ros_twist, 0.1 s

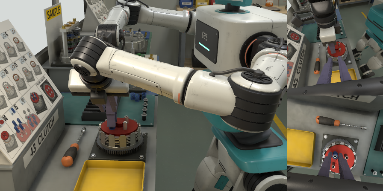R 437 42 98, 0 0 -100, -20 -98 0, 22. L 451 157 196, -15 -69 -71, -98 20 0, 20. Base. Camera 484 970 549, -14 -92 -37, -99 15 0

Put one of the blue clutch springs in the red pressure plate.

right_twist: {linear: {x: 0.000, y: 0.000, z: 0.000}, angular: {x: 0.00, y: 0.00, z: 0.00}}
right_gripper: {position: 0.034}
left_twist: {linear: {x: 0.000, y: 0.000, z: 0.000}, angular: {x: 0.00, y: 0.00, z: 0.00}}
left_gripper: {position: 0.020}
cmd_vel: {linear: {x: 0.000, y: 0.000}, angular: {z: 0.00}}
